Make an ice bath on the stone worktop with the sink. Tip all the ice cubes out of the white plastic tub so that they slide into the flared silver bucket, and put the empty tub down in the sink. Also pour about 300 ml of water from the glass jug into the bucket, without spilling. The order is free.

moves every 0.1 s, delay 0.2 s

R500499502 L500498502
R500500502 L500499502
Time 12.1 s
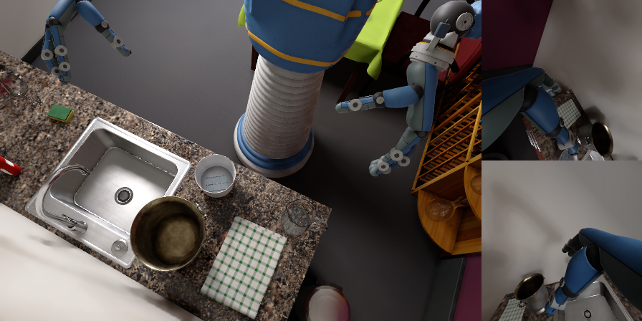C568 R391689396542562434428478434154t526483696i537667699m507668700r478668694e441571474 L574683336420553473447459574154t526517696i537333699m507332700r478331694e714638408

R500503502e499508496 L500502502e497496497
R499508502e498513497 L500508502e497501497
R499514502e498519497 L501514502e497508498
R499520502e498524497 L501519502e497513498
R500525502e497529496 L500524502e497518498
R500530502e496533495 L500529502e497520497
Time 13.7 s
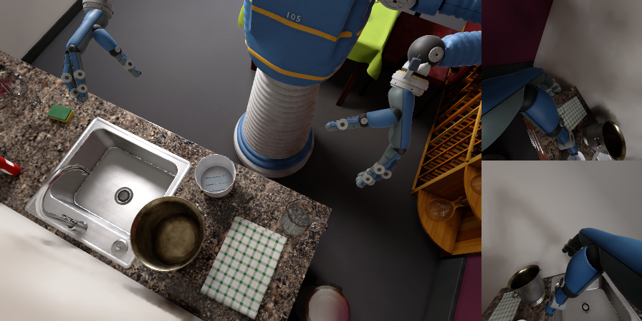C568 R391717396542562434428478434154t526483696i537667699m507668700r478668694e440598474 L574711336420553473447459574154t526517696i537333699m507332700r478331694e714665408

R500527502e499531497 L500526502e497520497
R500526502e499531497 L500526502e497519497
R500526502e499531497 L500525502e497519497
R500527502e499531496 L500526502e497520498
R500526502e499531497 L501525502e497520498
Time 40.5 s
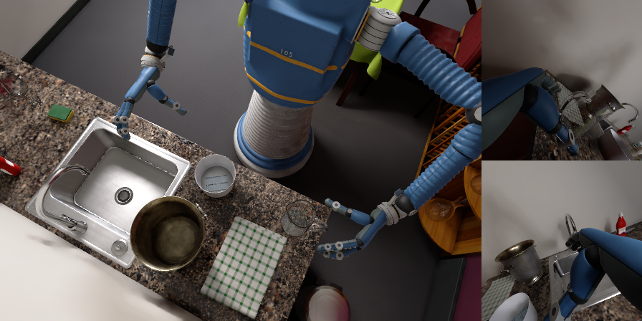C568 R420775386535562430417486446154t526459682i537691682m507690683r478692678e459645459 L587806301405522521522500598154t526517696i537333698m507332700r478332694e690714379

R558532483503507495500e532516474 L541484492
R558532483503507495500e520514481 L528488495
R558532484503506494500e508513486 L515491498
R556531484503506494500e502514487
R552528485503505495500e499515488
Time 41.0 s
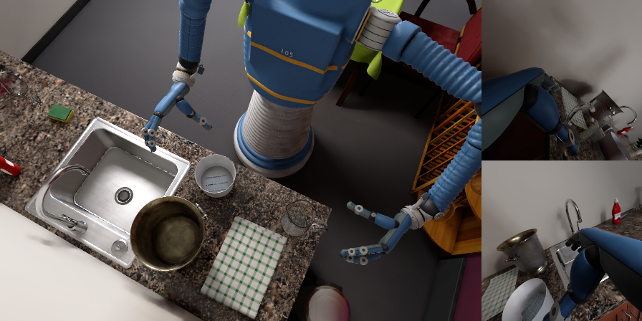C568 R443788379531563428411493456154t526459682i537691682m507690683r478692678e471651448 L603801297405522521522500598154t526517696i537333698m507332700r478332694e694712384

R546524487502504496500e497515488
R538519490502503496500e491514491
R526513493e488511494
R514506497e488506498 L500497502
R505502500e491503500
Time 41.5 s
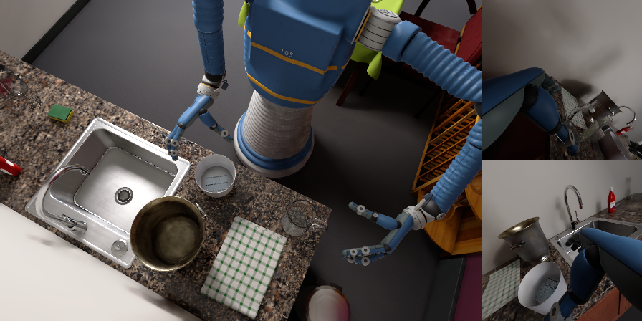C568 R461798374528563428407498463154t526459682i537691682m507690683r478692678e472656444 L603801297405522522522500597154t526517696i537333698m507332700r478332694e694712384

R501499501500499499500e494501500
Re497501500
hold
hold
hold
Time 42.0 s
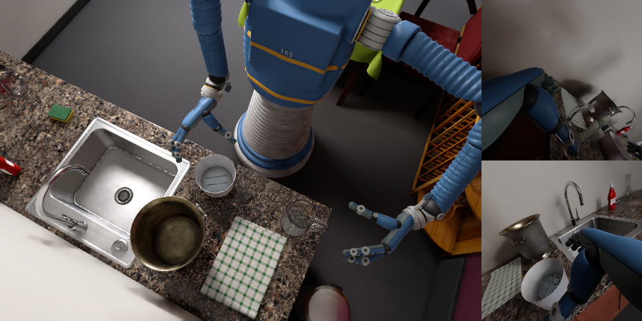C568 R462799373529563428407500463154t526459682i537691682m507690683r478692678e469656444 L603801297405521522522500597154t526517696i537333698m507332700r478332694e694712384

hold
R499498502
R498497503 L500497502
hold
hold
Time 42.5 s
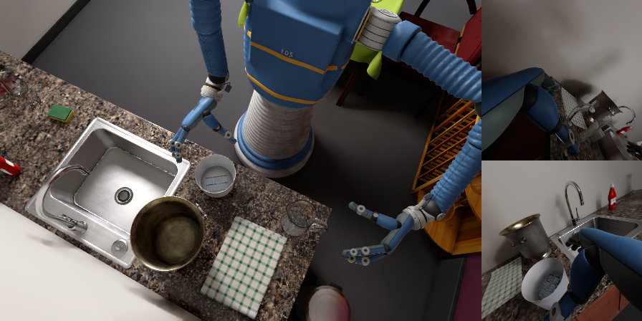C568 R462799373529563428407500463154t526459682i537691682m507690683r478692678e469656444 L603801297405522522522500597154t526517696i537333698m507332700r478332694e694712384

L500497502
hold
hold
hold
hold
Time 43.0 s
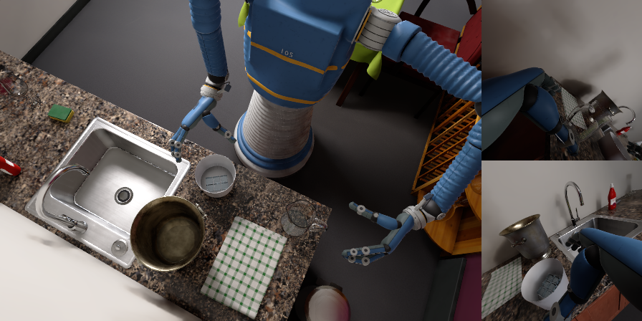C568 R462799374529563428407500463154t526459682i537691682m507690683r478692678e469656445 L603801297405522522522500597154t526517696i537333698m507332700r478332694e694712384

hold
hold
hold
hold
hold
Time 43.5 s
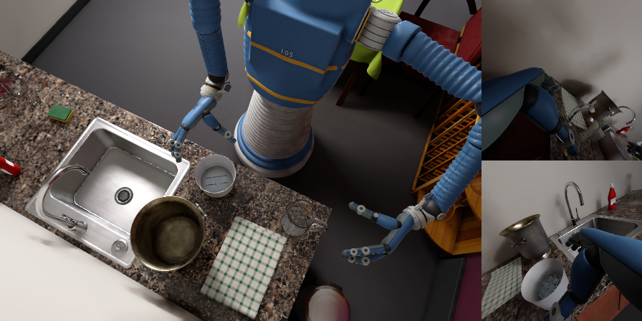C568 R462799374529563428407500463154t526459682i537691682m507690683r478692678e469656445 L603801297405521522522500597154t526517696i537333698m507332700r478332694e694712384

hold
hold
hold
hold
hold
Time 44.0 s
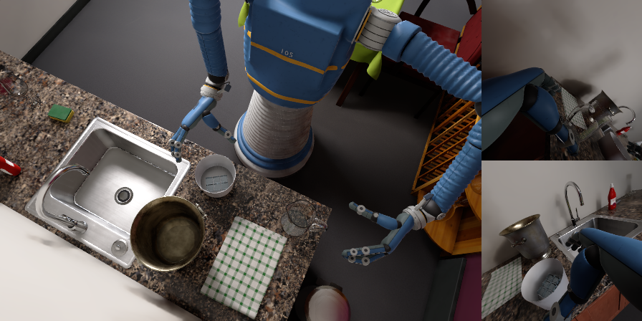C568 R462799374529563428407500463154t526459682i537691682m507690683r478692678e469656445 L603801297405521522522500597154t526517696i537333698m507332700r478332694e694712384

hold
hold
hold
hold
hold
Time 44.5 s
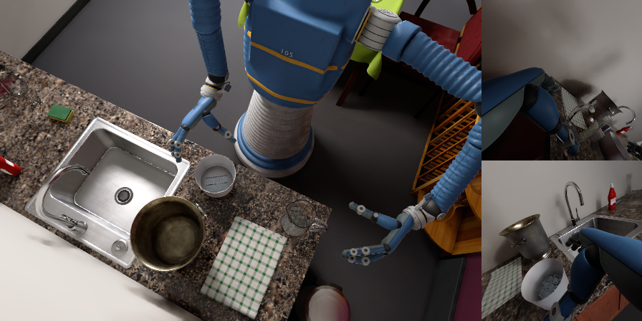C568 R462799374529563428407500463154t526459682i537691682m507690683r478692678e469656445 L603801297405521522522500597154t526517696i537333698m507332700r478332694e694712384

hold
hold
hold
hold
hold
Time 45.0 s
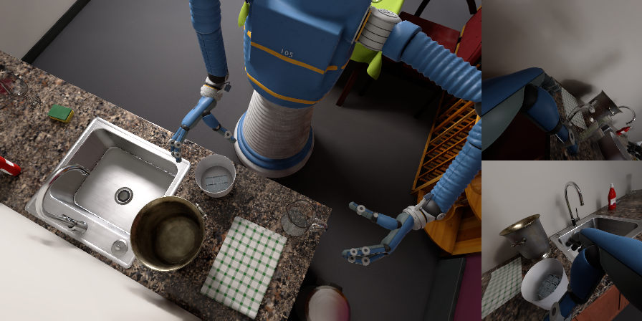C568 R462799374529563428407500463154t526459682i537691682m507690683r478692678e469656445 L603801297405521522522500597154t526517696i537333698m507332700r478332694e694712384

hold
hold
hold
hold
hold
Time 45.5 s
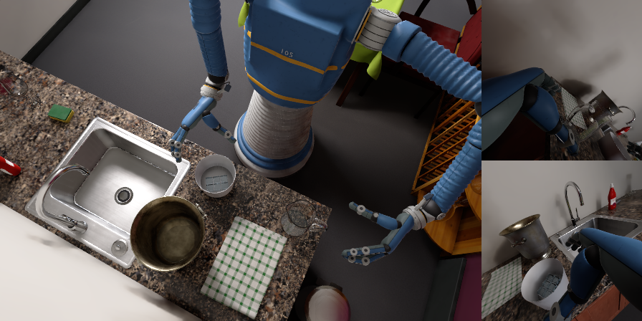C568 R462799374529563428407500463154t526459682i537691682m507690683r478692678e469656445 L603801297405521522522500597154t526517696i537333698m507332700r478332694e694712384

hold
hold
hold
hold
hold
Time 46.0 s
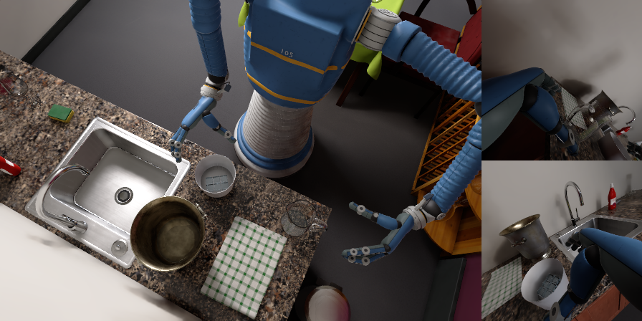C568 R462799374529563428407500463154t526459682i537691682m507690683r478692678e469656445 L603801297405521522522500597154t526517696i537333698m507332700r478332694e694712384

hold
hold
hold
hold
hold
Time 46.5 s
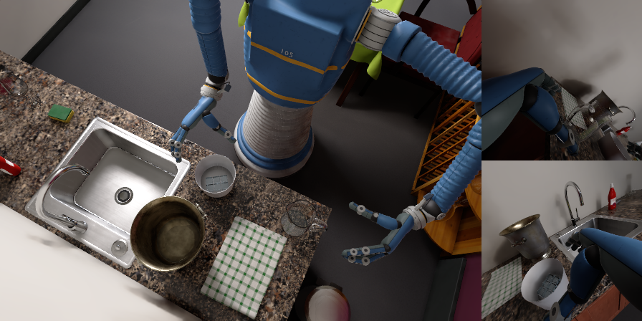C568 R462799374529563428407500463154t526459682i537691682m507690683r478692678e469656445 L603801297405521522522500597154t526517696i537333698m507332700r478332694e694712384

hold
hold
hold
hold
hold
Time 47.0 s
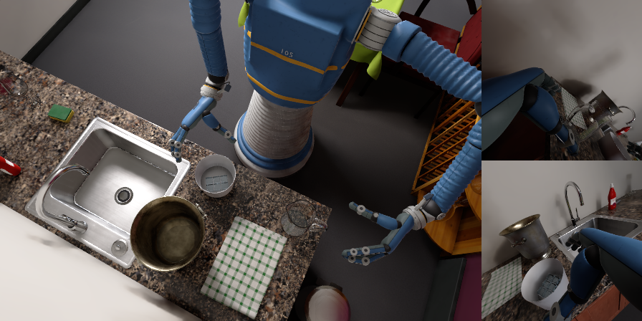C568 R462799374529563428407500463154t526459682i537691682m507690683r478692678e469656445 L603801297405521522522500597154t526517696i537333698m507332700r478332694e694712384

hold
hold
hold
hold
hold
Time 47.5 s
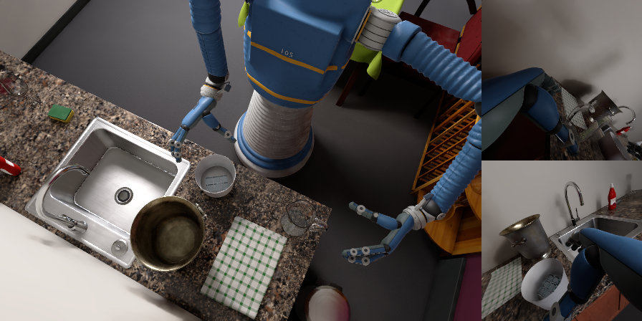C568 R462799374529563428407500463154t526459682i537691682m507690683r478692678e469656445 L603801297405521522522500597154t526517696i537333698m507332700r478332694e694712384

hold
hold
hold
hold
hold
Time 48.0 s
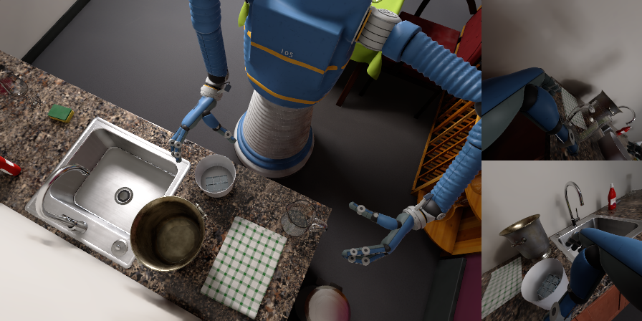C568 R462799374529563428407500463154t526459682i537691682m507690683r478692678e469656445 L603801297405521522522500597154t526517696i537333698m507332700r478332694e694712384

hold
hold
hold
hold
hold
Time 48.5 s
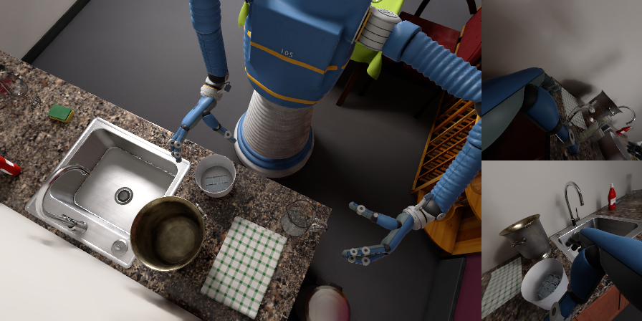C568 R462799374529563428407500463154t526459682i537691682m507690683r478692678e469656445 L603801297405521522522500597154t526517696i537333698m507332700r478332694e694712384

hold
hold
hold
hold
hold
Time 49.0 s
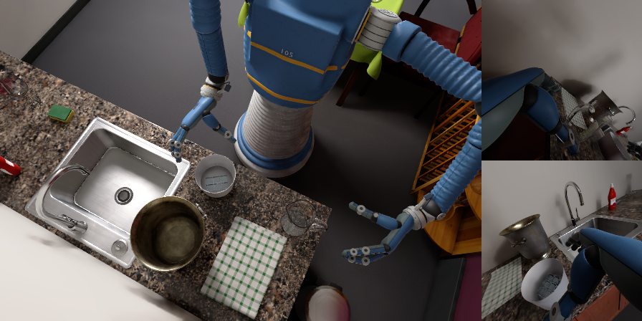C568 R462799374529563428407500463154t526459682i537691682m507690683r478692678e469656445 L603801297405521522522500597154t526517696i537333698m507332700r478332694e694712384

hold
hold
hold
hold
hold
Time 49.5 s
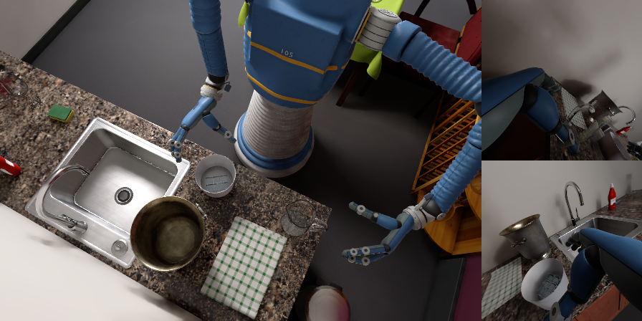C568 R462799374529563428407500463154t526459682i537691682m507690683r478692678e469656445 L603801297405521522522500597154t526517696i537333698m507332700r478332694e694712384

hold
hold
hold
hold
hold
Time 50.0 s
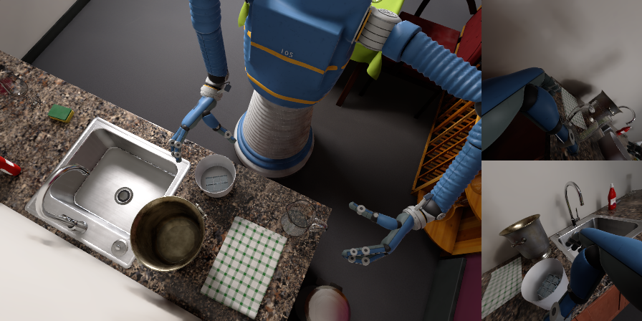C568 R462799374529563428407500463154t526459682i537691682m507690683r478692678e469656445 L603801297405521522522500597154t526517696i537333698m507332700r478332694e694712384

hold
hold
hold
hold
hold
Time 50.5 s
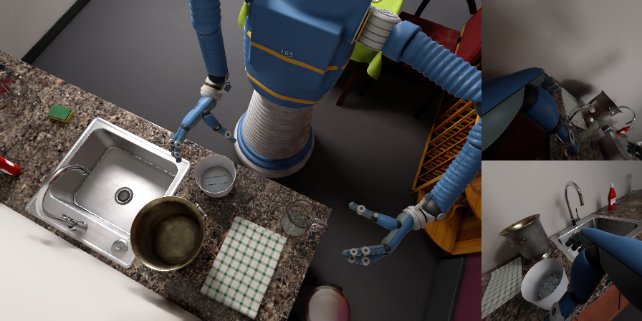C568 R462799374529563428407500463154t526459682i537691682m507690683r478692678e469656445 L603801297405521522522500597154t526517696i537333698m507332700r478332694e694712384

hold
hold
hold
hold
hold
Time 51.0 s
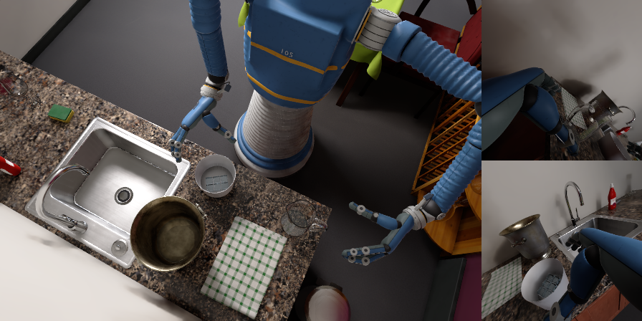C568 R462799374529563428407500463154t526459682i537691682m507690683r478692678e469656445 L603801297405521522522500597154t526517696i537333698m507332700r478332694e694712384

hold
hold
hold
hold
hold
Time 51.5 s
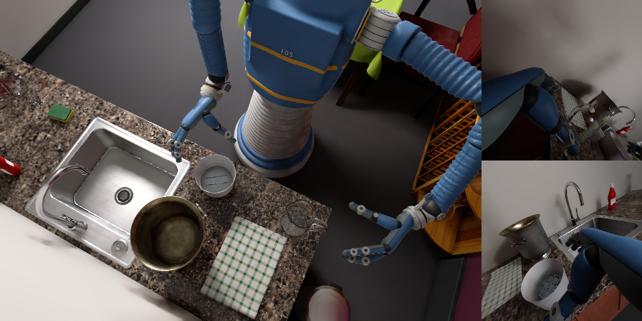C568 R462799374529563428407500463154t526459682i537691682m507690683r478692678e469656445 L603801297405521522522500597154t526517696i537333698m507332700r478332694e694712384

hold
hold
hold
hold
hold
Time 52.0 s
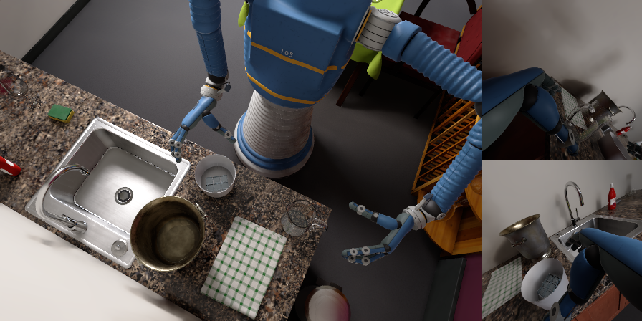C568 R462799374529563428407500463154t526459682i537691682m507690683r478692678e469656445 L603801297405521522522500597154t526517696i537333698m507332700r478332694e694712384

hold
hold
hold
hold
hold
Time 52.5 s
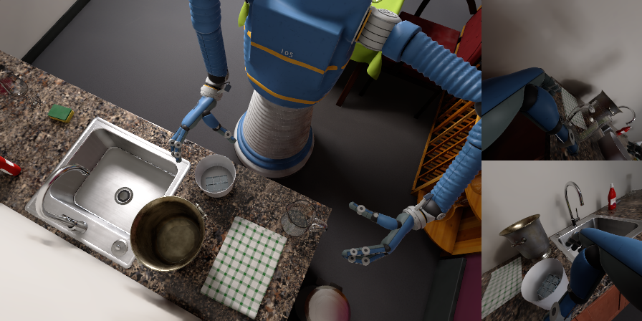C568 R462799374529563428407500463154t526459682i537691682m507690683r478692678e469656445 L603801297405521522522500597154t526517696i537333698m507332700r478332694e694712384

hold
hold
hold
hold
hold
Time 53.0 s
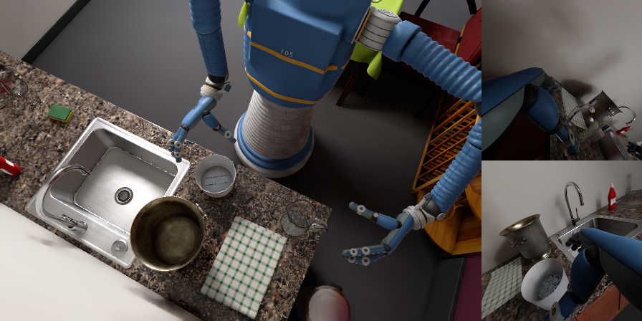C568 R462799374529563428407500463154t526459682i537691682m507690683r478692678e469656445 L603801297405521522522500597154t526517696i537333698m507332700r478332694e694712384

hold
hold
hold
hold
hold
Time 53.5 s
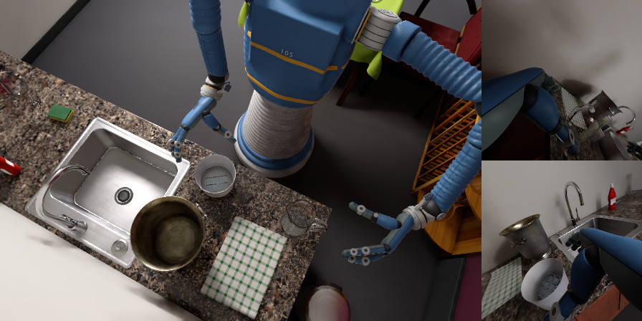C568 R462799374529563428407500463154t526459682i537691682m507690683r478692678e469656445 L603801297405521522522500597154t526517696i537333698m507332700r478332694e694712384

hold
hold
R492495502498498499500t500506502i500494504m500496504r500494505 L492488501500499500500t500492502i500509501m500505500r500505500
R484492501496496497500t500512507i500488510m500489510r500488510 L483477500500498501500t500485502i500516501m500512500r500512500
R473488500494494495500t500512508i500488510r500487510 L472463498500497501500r500512500e498484501
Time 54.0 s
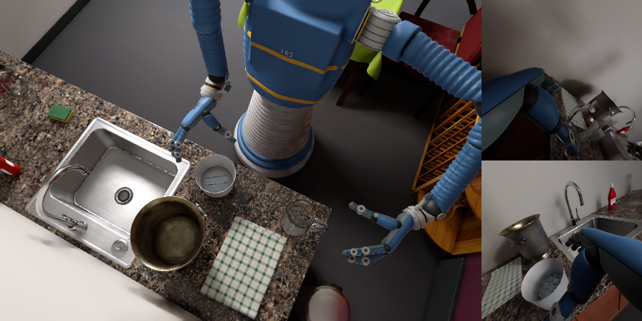C568 R462798373529563428407500462154t527460683i537689683m507690684r478691679e468656445 L603800297405521522522500598154t526516696i537336699m507333700r478333694e694711384

R465485499492493494500t500510507i500488509m500488509r500487509 L463453497500497501500i500509500m500512500r500512500e498478503
R458483496491492493500t500503502i500486508m500487508r500486507 L458446497500496501500i500504500m500510500r500505500e497477502
R454484493490491493500i500486507m500487506r500487505 L456443497499496501500m500505500r500505500
R453487488490490492500t500502501i500485505m500487504r500488503 L455441496499496502500t500511498m500499500r500504500
R453491482490491493500t500510506i500487502m500488501r500489501e440523524 L455441496499496502500t500504500i500504501m500502500
